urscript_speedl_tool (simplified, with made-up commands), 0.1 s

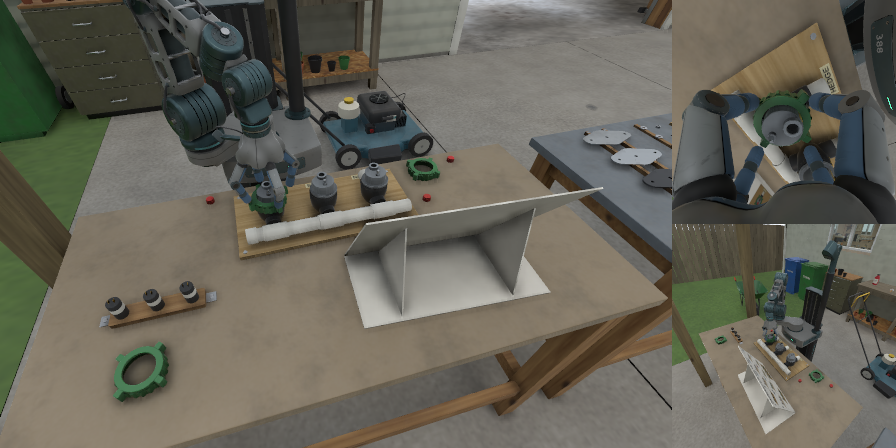R -170 538 644, 0 100 1, 85 0 52, 93, tips 0 -56 157, 56 0 157, 0 56 158, -56 0 157. Base. Camera 647, -1 72 70, 100 1 0

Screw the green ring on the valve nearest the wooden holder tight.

speedl(in_tool([0.000, 0.000, 0.000, 0.03, 0.00, -2.03]), a=5)
rq_move(107)
set_thumb([0.000, 0.000, 0.000])
set_index([0.000, 0.000, 0.000])
set_middle([0.000, 0.000, 0.000])
set_ring([0.000, 0.000, 0.000])
set_base([0.000, 0.000, 0.00])
